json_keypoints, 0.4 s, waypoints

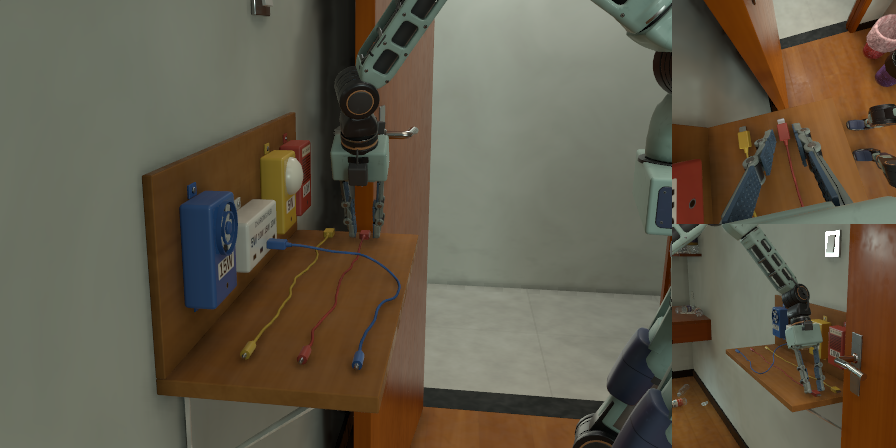R 560 -58 28, 7 -42 -90, -99 -16 0, 32. Camera 204 1205 368, 30 -92 -25, -95 -31 0
{"arm": {"points": [552.3, -6.6, 136.2, 586.0, -53.3, 27.8, 534.8, -61.8, 27.9]}}

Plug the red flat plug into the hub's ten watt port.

{"arm": {"points": [552.5, -7.8, 132.3, 586.4, -54.0, 23.7, 535.1, -62.5, 23.8]}}
